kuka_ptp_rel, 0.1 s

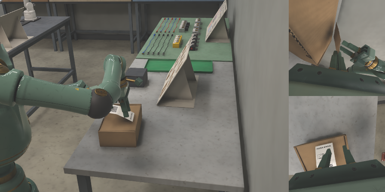R joints 73 24 -75 89 99 -117 133, 523 -118 148, 14 -8 -99, -55 -84 -1, 37. L joints 20 13 -28 89 105 -53 38, 485 -22 131, 33 -94 -13, 17 -8 98, 0. Torso joints 368. Base. Camera 67 -1192 805, 40 80 -45, 88 -47 -4

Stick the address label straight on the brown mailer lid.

R: PTP_REL {A1 -0.20, A2 -2.90, A3 -0.08, A4 -3.79, A5 -1.55, A6 1.13, A7 -1.35}
L: PTP_REL {A1 -0.02, A2 0.34, A3 -0.41, A4 -0.47, A5 -0.33, A6 -0.04, A7 0.88}
L: GRIP(0.5)
